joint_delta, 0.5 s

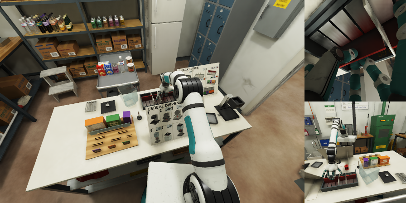R joints -12 61 64 -11 40 1, 799 122 73, 28 -7 -96, 91 32 24, 1, tips 0 -6 146, 89 -29 145, 5 8 148, -6 8 147, -89 -29 145. Torso joints 771. Base. Camera 22 193 854, 65 4 -76, 7 -100 0

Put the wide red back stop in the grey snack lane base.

R496584333513665467505t500517488i500500500m486483486r512486488l500500500 B500500500
